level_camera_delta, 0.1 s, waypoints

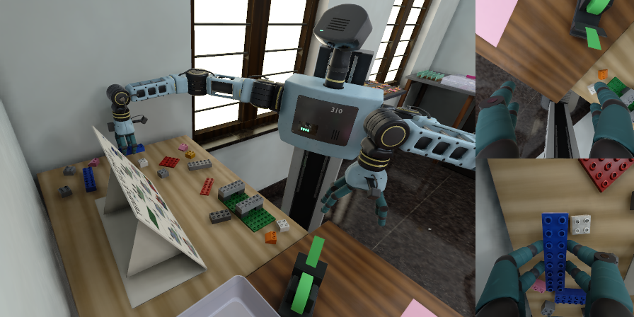R -393 566 918, 0 100 0, 57 0 -82, 25, tips 19 -20 130, 19 21 131, -19 21 131, -19 -20 131. L 317 433 493, 0 100 1, -97 0 25, 112, tips 19 66 131, 19 -66 131, -19 -66 131, -19 66 131. Base. Camera 624, 4 53 85, 100 -8 0

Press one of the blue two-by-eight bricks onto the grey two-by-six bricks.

R531490511500497500485t500524490i500463480m500464480r500536480 L500500500500500500500 B500500500
